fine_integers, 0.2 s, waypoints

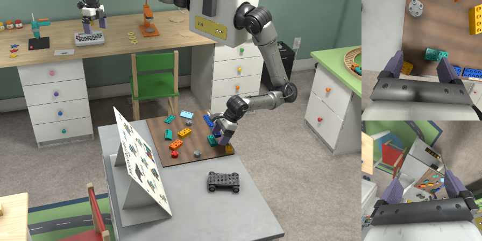R 526 -347 437, 6 10 -99, -97 -22 -8, 94. L 378 326 75, 38 -21 -90, -49 -87 0, 78. Base. Camera 1530 1174 1206, -58 -55 -59, -69 72 1
52624,-34697,43744,-23688,18851,221,9400,37847,32610,7527,28682,-7446,6462,7800,0,0,0

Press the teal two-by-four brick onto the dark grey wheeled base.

52625,-34698,43747,-23688,18851,219,9400,36334,31028,7445,28575,-7695,6321,7800,-8,-1,-3
